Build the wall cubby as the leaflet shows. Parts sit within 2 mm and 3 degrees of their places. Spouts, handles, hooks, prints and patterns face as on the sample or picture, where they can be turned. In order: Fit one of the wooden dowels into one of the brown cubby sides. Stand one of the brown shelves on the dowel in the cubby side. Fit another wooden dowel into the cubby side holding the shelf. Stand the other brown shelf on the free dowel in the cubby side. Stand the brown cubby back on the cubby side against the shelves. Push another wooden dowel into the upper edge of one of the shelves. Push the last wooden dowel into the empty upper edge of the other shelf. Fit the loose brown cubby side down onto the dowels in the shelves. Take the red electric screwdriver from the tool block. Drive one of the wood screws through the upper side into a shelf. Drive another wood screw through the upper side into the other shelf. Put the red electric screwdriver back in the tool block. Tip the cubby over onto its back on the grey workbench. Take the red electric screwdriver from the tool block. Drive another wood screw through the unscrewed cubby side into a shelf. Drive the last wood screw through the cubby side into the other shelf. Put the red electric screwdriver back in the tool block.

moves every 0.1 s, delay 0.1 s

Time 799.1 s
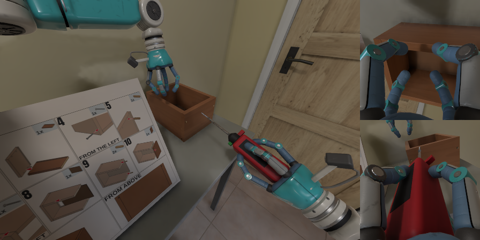C537 R542565303443494582545582537035t500475622i523500623m500523623r475500623e610507251 L487549358518597481402518503046t500530623i530500623m500470623r470500623e425492319 E518537

R491512498506491488500i463496474m498464476r539496474e496505499
R493509498504493490500i463496474m498464476r539496474
R495506498503495493500i463496474m498464476r539496474
Ri463496474m498464476r539496474
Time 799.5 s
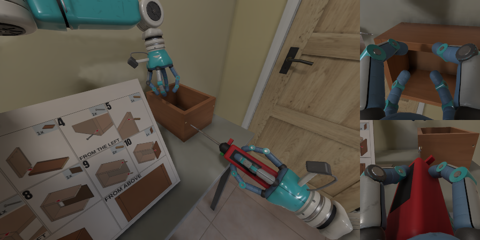C537 R538570302433498574551571548035t500475622i523500623m500523623r475500623e608509251 L487549358518597481402518503046t500530623i530500623m500470623r470500623e425492319 E518537

Ri463496474m498464476r539496474
Ri463496474m498464476r539496474
Ri463496474m498464476r539496474
Ri463496474m498464476r539496474 L500502498
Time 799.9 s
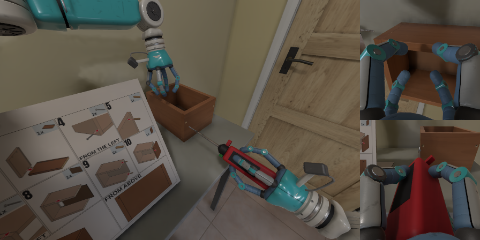C537 R538570302433498574551571548035t500475622i523500623m500523623r475500623e608509251 L487549358518597481402518503046t500530623i530500623m500470623r470500623e425492319 E518537

R500498500500500499500i463496474m498464476r539496474 L502513496499499500500
Ri463496474m498464476r539496474 L504522494
Ri463496474m498464476r539496474 L503523496
Ri463496474m498464476r539496474 L501522498
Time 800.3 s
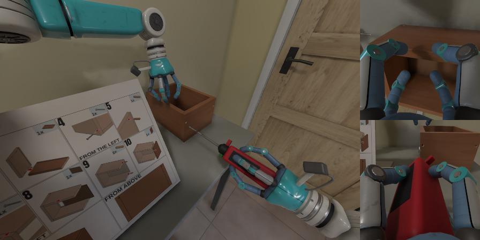C537 R538570303433499574552571548035t500475622i523500623m500523623r475500623e608508251 L489558357518596480402519502046t500530623i530500623m500470623r470500623e427497318 E518537

Ri463496474m498464476r539496474 L499521499
Ri463496474m498464476r539496474 L499520499
Ri463496474m498464476r539496474 L500518499
Ri463496474m498465476r539496474 L500515499
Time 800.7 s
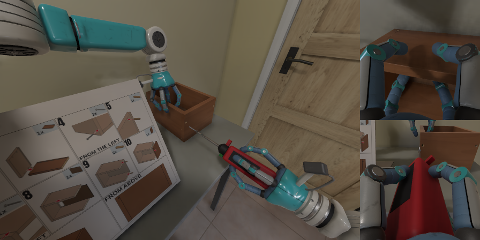C537 R538570303433499574552571548035t500475622i523500623m500523623r475500623e608508251 L489568357518596480402519502046t500530623i530500623m500470623r470500623e430501316 E518537

Ri463496474m498465476r539496474
Ri463496474m498465476r539496474
Ri463496474m498465476r539496474 L499498499
Ri463496474m498465476r539496474
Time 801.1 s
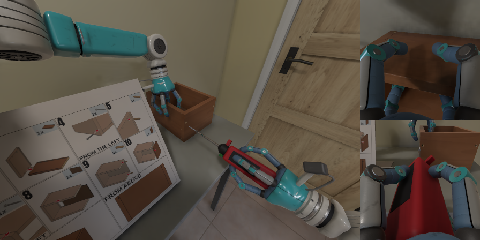C537 R538570303433499574552571548035t500475622i523500623m500523623r475500623e608508251 L489569357518596480402519502046t500530623i530500623m500470623r470500623e430502316 E518537

Ri463496474m498465476r539496474 Lt500495500i495500500m500505500r505500500
Ri463496474m498465476r539496474
Ri463496474m498465476r539496474 Lt500495500i495500500m500505500
Ri463496474m498465476r539496474 Lt500495500i495500500m500505500r505500500
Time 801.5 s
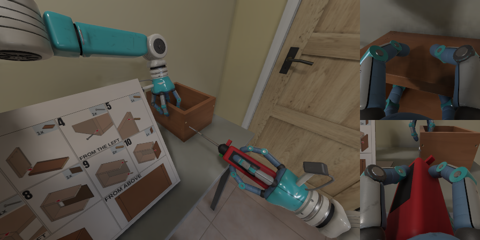C537 R538570303433499574552571548035t500475622i523500623m500523623r475500623e608508251 L489569357518596480402519502037t500525623i526500623m500474623r474500623e430502316 E518537

Ri463496474m498465476r539496474 Lt500495500i495500500m500505500r505500500
Ri463496474m498465476r539496474 Lt500495500i495500500m500505500r505500500
Ri463496474m498465476r539496474 Lt500495500i495500500m500505500r505500500
Ri463496474m498465476r539496474 Lt500495500i495500500m500505500r505500500
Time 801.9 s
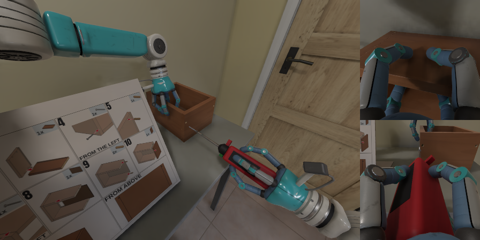C537 R538570303433499574552571548035t500475622i523500623m500523623r475500623e608508251 L489569357518596480402519502027t500519623i520500623m500479623r479500623e430502316 E518537

Ri463496474m498465476r539496474 Lt500495500i495500500m500501500r501500500
Ri463496474m498465476r539496474 Lt500500499i495500500
Ri463496474m498465476r539496474 Lt500495498i494500497m500508497r507500497
Ri463496474m498465476r539496474 Lt500485491i480500488m500524487r524500487
Ri463496474m498465476r539496474 Lt500475485i468500477m500536476r535500476
Ri463496474m498465476r539496474 Lt500473481i465500471m500538470r538500471
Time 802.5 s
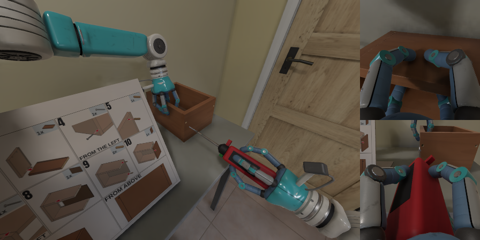C537 R538570303433499574552571548035t500475622i523500623m500523623r475500623e608508251 L489569357518596480402519502021t500516622i516500622m500482623r482500623e430502316 E518537

Ri463496474m498465476r539496474 Lt500474482i466500472m500537471
Ri463496474m498465476r539496474
Ri463495474m498465476r539496474
Ri463495474m498465476r539496474 Lt500475483
Ri463495474m498465476r539496474
Ri463495474m497465476r539496474
Ri463495474m497465476r539496474
Ri463495474m497465476r539496474 L500497499
Ri463495474m497465476r539496474
Ri463495474m497465476r539495474
Ri463495474m497465476r539495474
Ri463495474m497465476r539495474
Ri463495474m497465476r539495474
R499498502i463495474m497465476r539495474
R498498507i463495474m497465476r539495474
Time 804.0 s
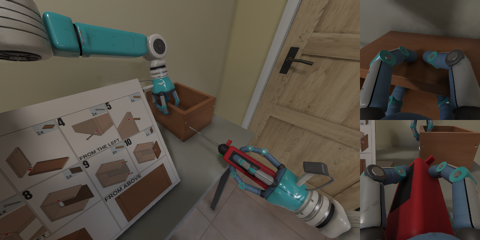C537 R538570303433499574552571548035t500475622i523500623m500523623r475500623e608508252 L489569357518596481402519502019t500515622i515500622m500482623r482500622e430502316 E518537

R498498510i463495474m497465476r539495474
R498498509500499500500i463495474m497465476r539495474
R499498505i463495474m497465476r539495474
Ri463495474m497465476r539495474
